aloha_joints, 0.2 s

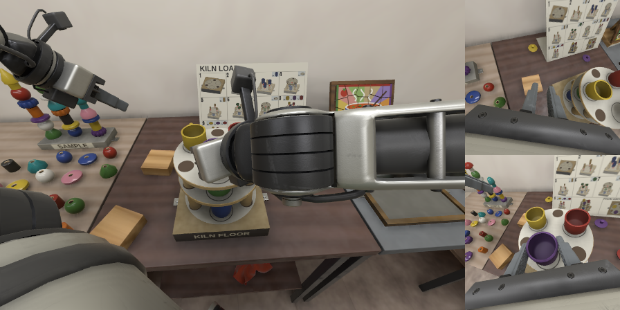R joints 103 0 -93 117 -131 58 76, 314 206 246, 40 69 -61, 86 -50 0, 54. L joints 121 122 -86 131 -91 84 11, 301 467 276, 64 3 -77, 5 -100 0, 19. Torso joints 374. Base. Head 32 43. Camera 111 44 473, 63 39 -68, 53 -85 0
[2.110, 2.130, -1.509, 2.283, -1.586, 1.464, 0.197, 0.18, 1.800, -0.005, -1.626, 2.044, -2.280, 1.016, 1.323, 0.49, 0.374, 0.000, 0.000, 0.000, 0.555, 0.742]

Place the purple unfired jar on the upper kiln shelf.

[2.110, 2.130, -1.509, 2.283, -1.586, 1.465, 0.197, 0.18, 1.774, -0.005, -1.647, 2.053, -2.321, 1.017, 1.337, 0.44, 0.374, 0.000, 0.000, 0.000, 0.556, 0.739]
